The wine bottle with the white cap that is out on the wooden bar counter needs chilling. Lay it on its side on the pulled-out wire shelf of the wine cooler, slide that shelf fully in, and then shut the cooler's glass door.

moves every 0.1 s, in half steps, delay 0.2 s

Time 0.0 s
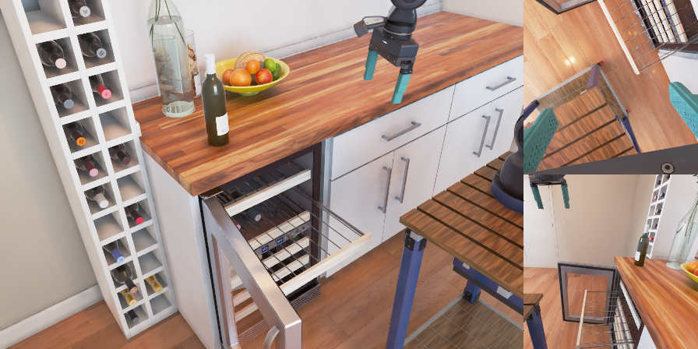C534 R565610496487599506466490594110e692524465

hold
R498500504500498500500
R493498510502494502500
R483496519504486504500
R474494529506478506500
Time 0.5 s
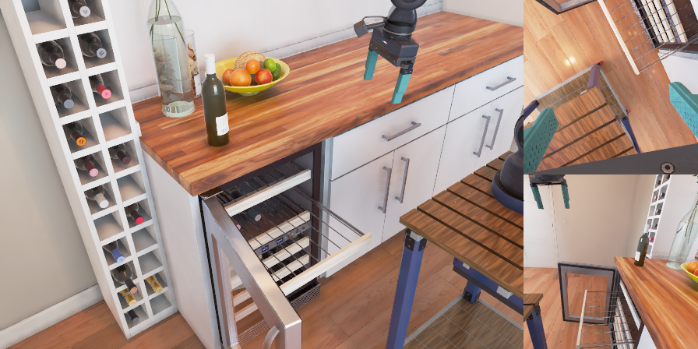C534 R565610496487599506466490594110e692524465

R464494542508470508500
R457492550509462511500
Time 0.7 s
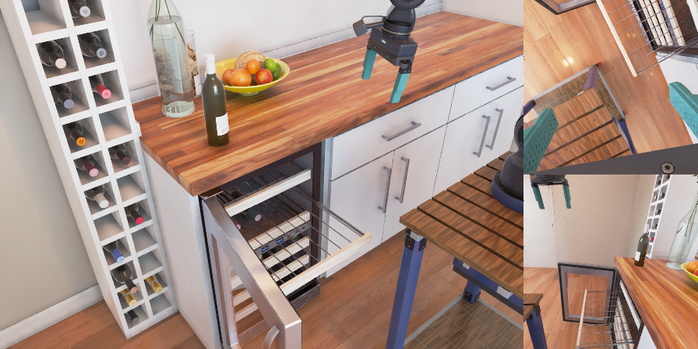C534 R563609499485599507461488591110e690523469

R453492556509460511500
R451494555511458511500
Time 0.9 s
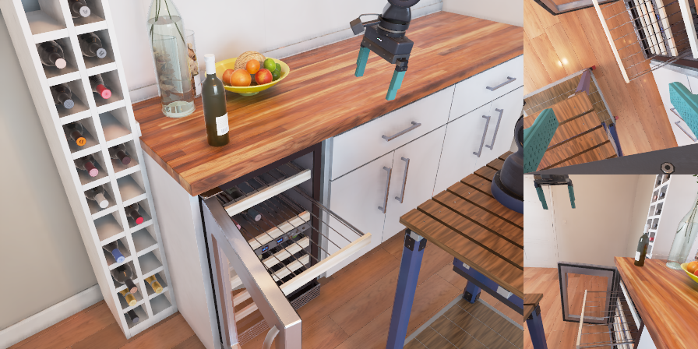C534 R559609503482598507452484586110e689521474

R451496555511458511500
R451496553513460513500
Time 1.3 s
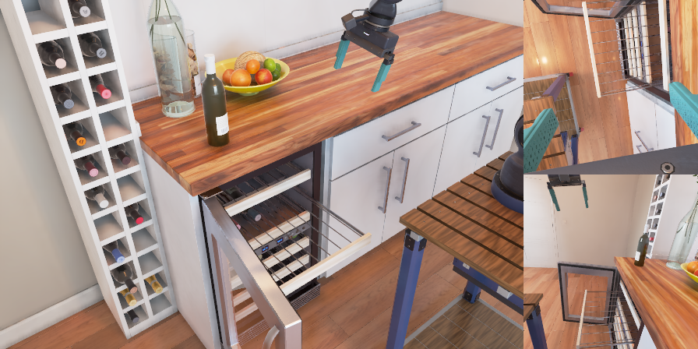C534 R551608512474596508434476571110e685519484

R451500555515460511500
R451500551515460511500
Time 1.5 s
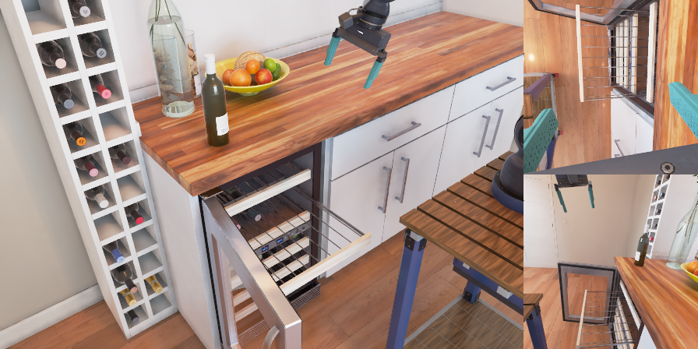C534 R545607518468594508424469558110e682517494

R449502553515462511500
R449504553517462511500
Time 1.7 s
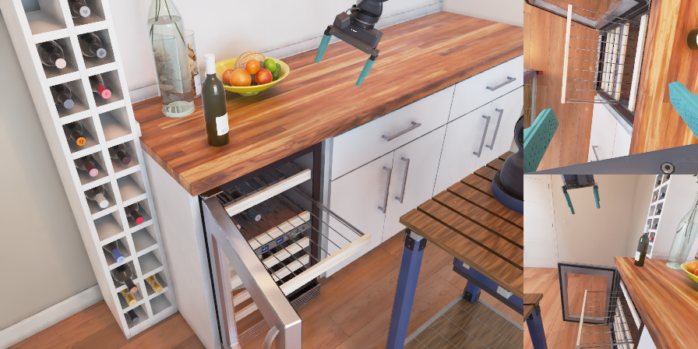C534 R541607524463593509419464545110e680517500

R449506553519462511500
R451506551519462511500
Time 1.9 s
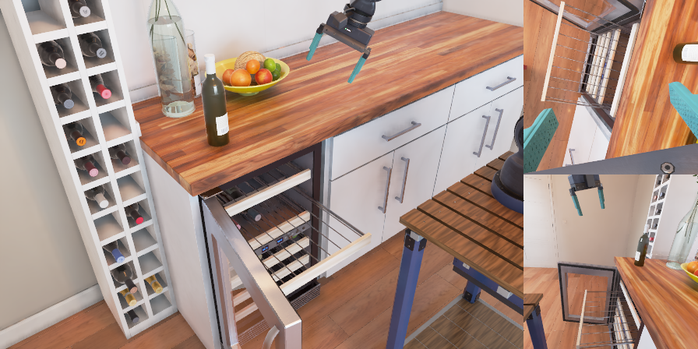C534 R537607527460591508416460536110e678516503

R451506551519462513500
R451508551519462513500
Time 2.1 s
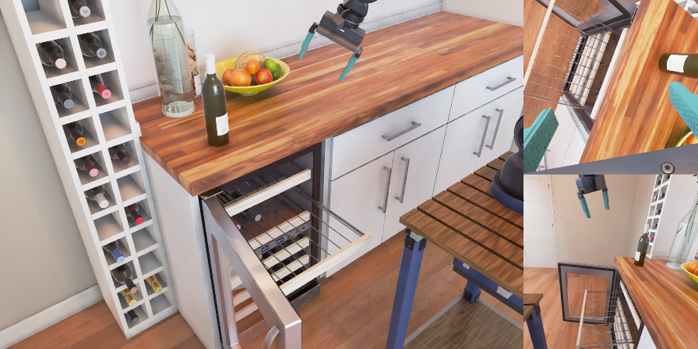C534 R531608534455589509413454519110e674516513

R451510549521464511500
R451512549521464511500
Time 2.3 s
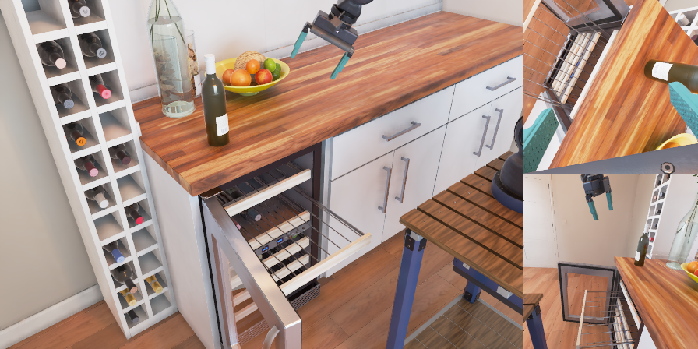C534 R526609538450586508414450505110e672517518

R451514547523464511500
R453514548523464513500
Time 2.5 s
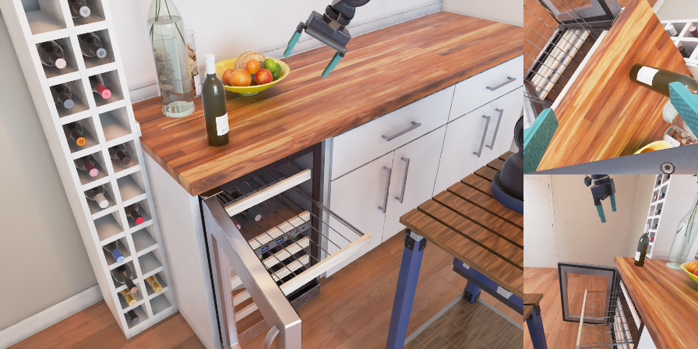C534 R523610542447585508415448494110e670517522

R454516544523466513500
R454518544523466511500
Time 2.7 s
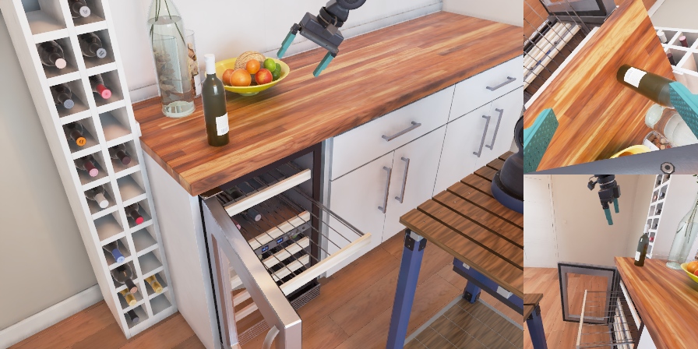C534 R517611548442581507420445476110e666519531

R454520544525466511500e472520577
R454522544525466511500
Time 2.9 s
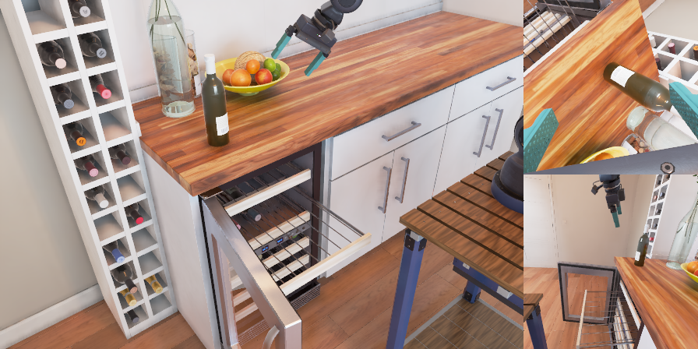C534 R514612551439579507424444466110e665519534

R456522542527466513500
R454522538527468513500
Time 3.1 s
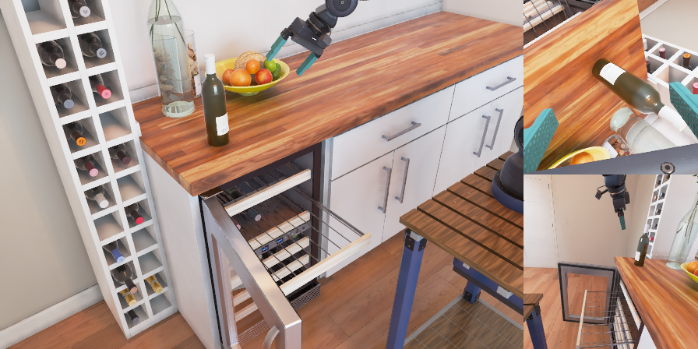C534 R509614555436576506431445453110e662521541

R458524538527468513500
R458528536527468513500
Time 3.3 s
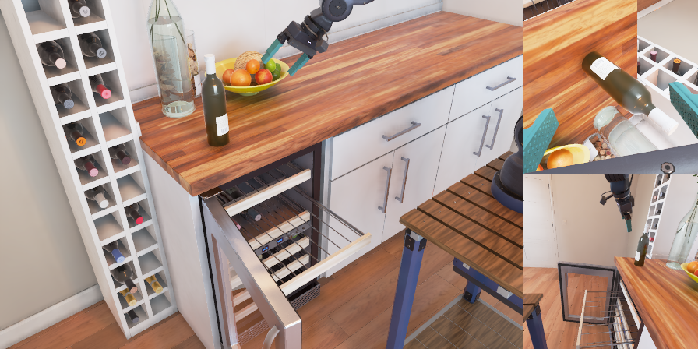C534 R505617559432573505439447441110e659524549

R460530536527470513500
R458530534529470514500
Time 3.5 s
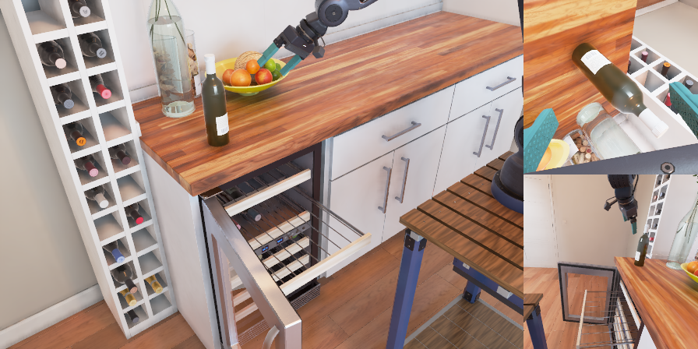C534 R500620564428569504450452428110e655527558

R458530534529470514500
R460532532529470514500
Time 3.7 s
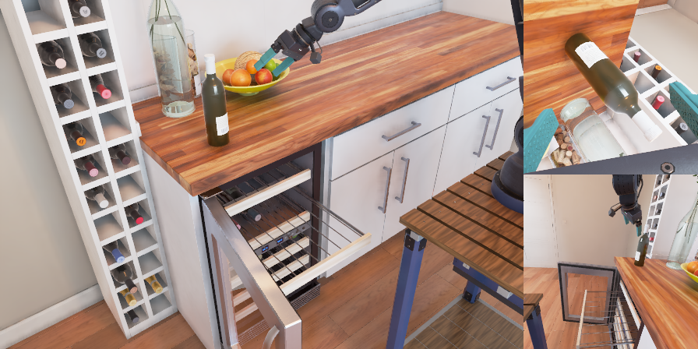C534 R496622567424565502460457419110e652530563

R462534528531472514500
R465536526531472514500
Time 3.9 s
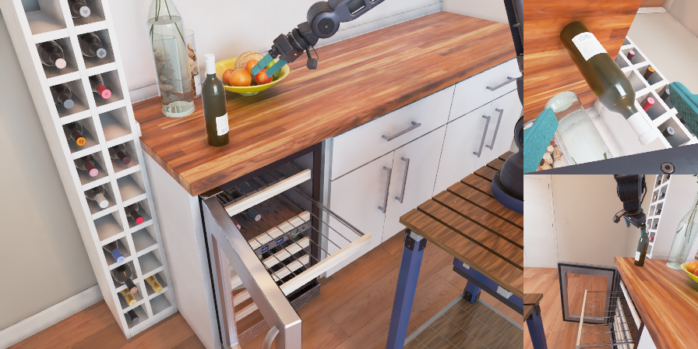C534 R493625569422563501468462413110e650532566

R463536524531474516500
R464538528531474516500
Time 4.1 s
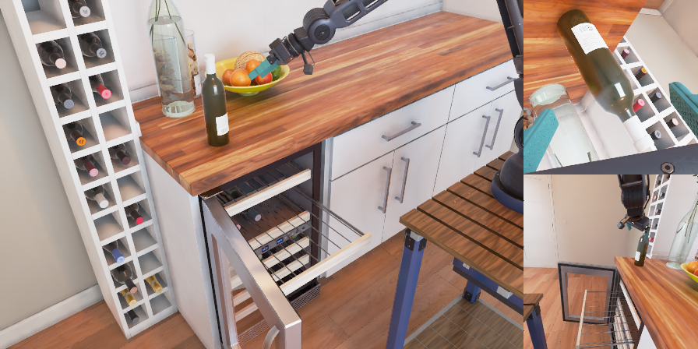C534 R488629573419558499481472406110e645536571

R467536518529476516500
R473534521527478513500
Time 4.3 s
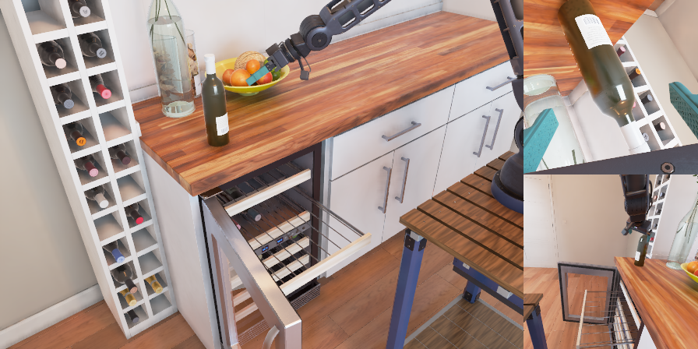C534 R485632575417555498488479403110e644538573

R479526513522484509500
R487520511516488507500
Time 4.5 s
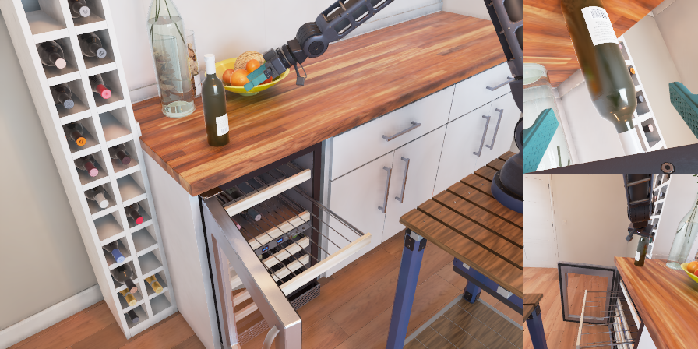C534 R482635577414551496497488401110e640540575

R492510504
hold
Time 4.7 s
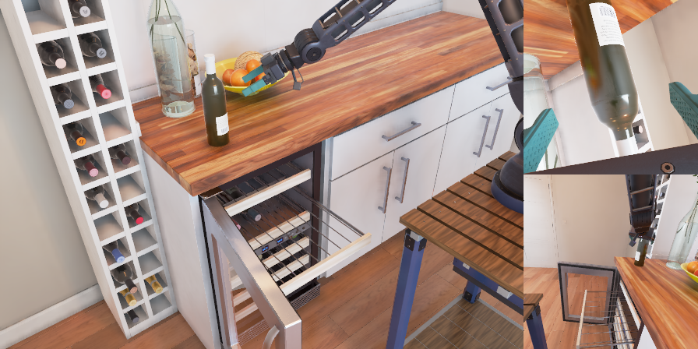C534 R479638579413548495505497400110e636542576

hold
hold
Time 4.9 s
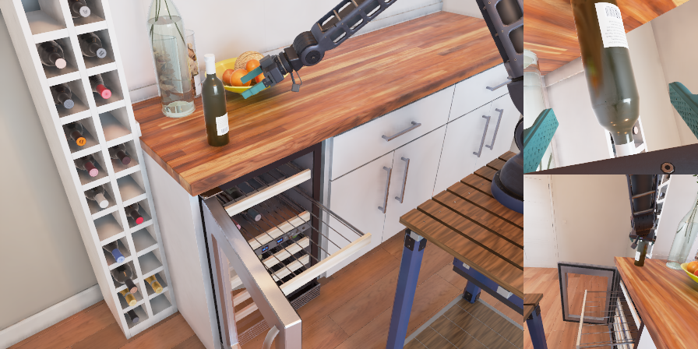C534 R479639579412547494506500400110e635543576

R494506500
R486516499
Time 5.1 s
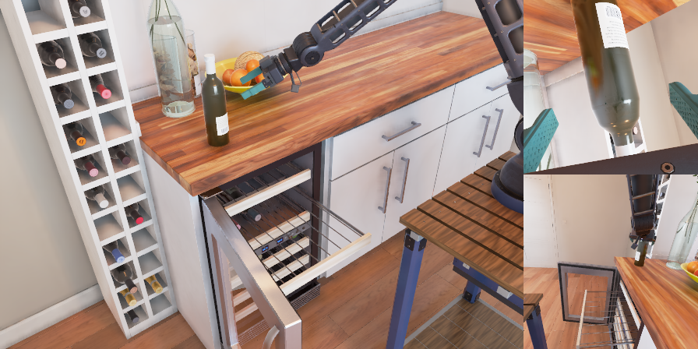C534 R479639579412547494507500400110e635543576

R470532498
R456544500
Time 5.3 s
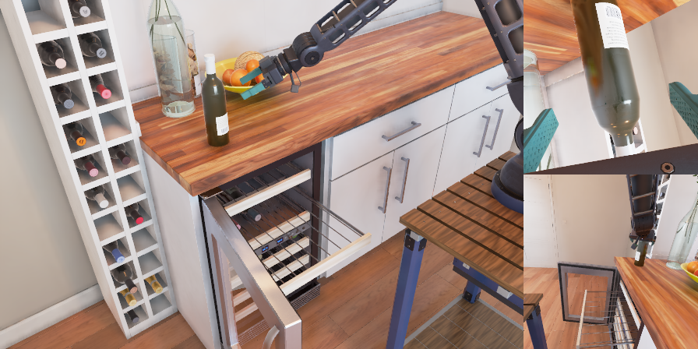C534 R478641579412547494507500400110e633544576

R442554497
R434558496
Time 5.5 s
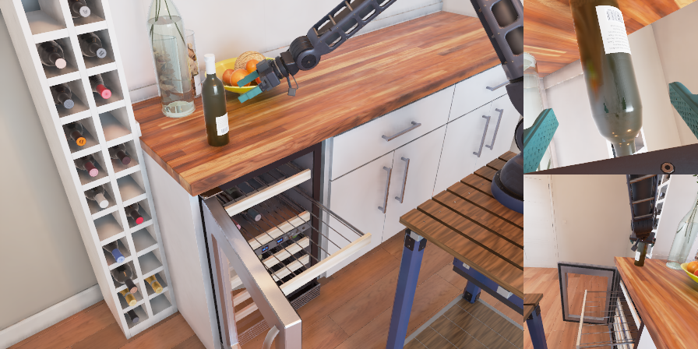C534 R474645579412547494507499400110e629546576

R430552494
R432542496
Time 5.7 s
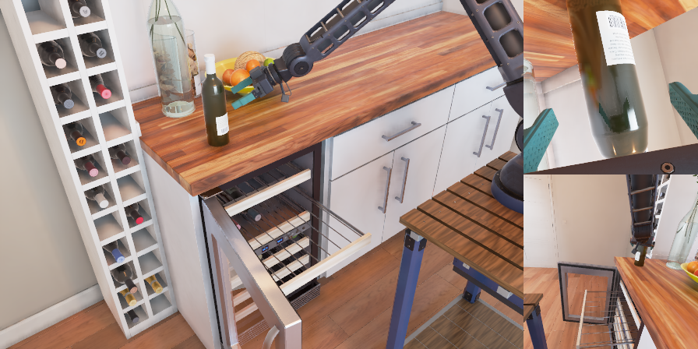C534 R468650578412547494507499400110e622550576

R442532497
R454524496
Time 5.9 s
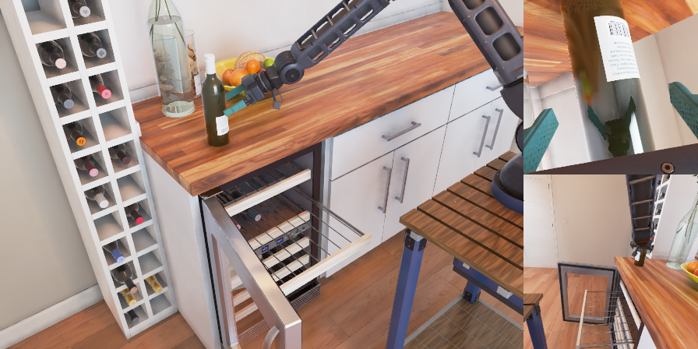C534 R461655578412547494507499400110e615555576

R470514498
R484508499
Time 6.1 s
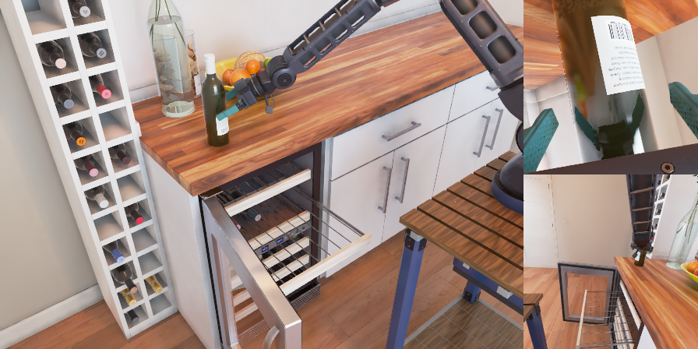C534 R456657578412547494507499400110e611558576

hold
R498500498
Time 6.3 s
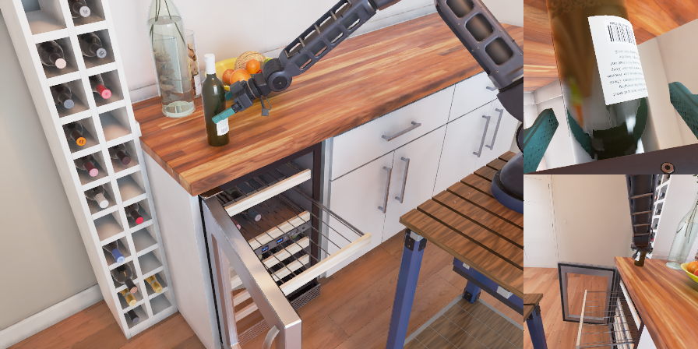C534 R454658578412547494506499400110e609559576

hold
hold
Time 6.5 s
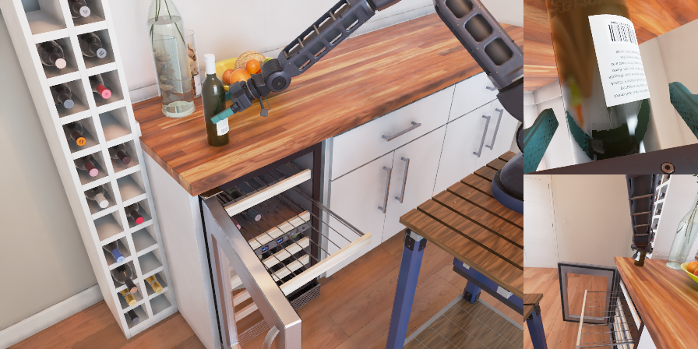C534 R454658578412547494506499400110e609560576

hold
R500500500502500500460
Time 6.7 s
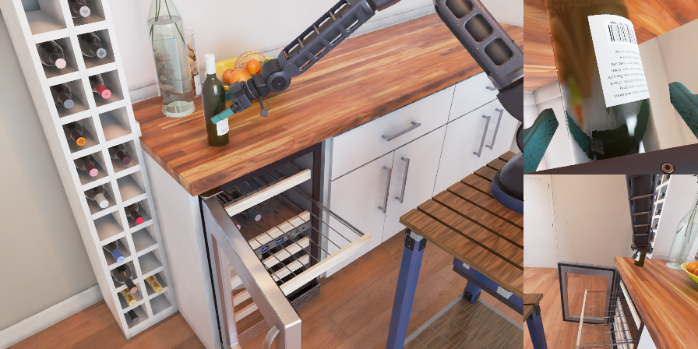C534 R454658577412547494506499400110e609560576

R500500500502500500460
R500500500500500500460
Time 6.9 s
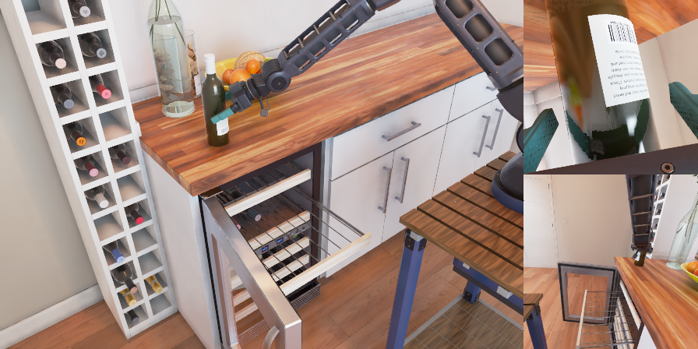C534 R454658577412547494506500400110e609559576

R500500502
R500500502500500500460
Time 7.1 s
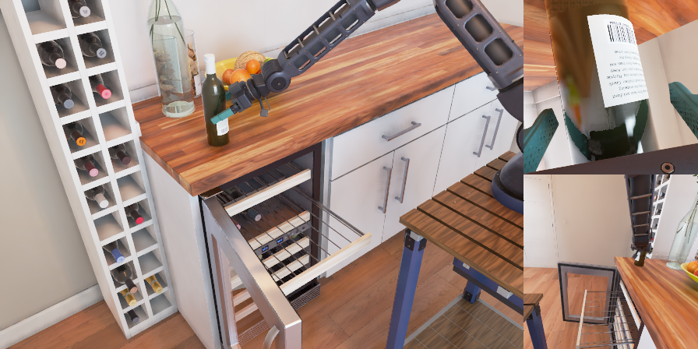C534 R454658577412547494506500400100e608559575

R500498498500500500460
R500500498500500500490
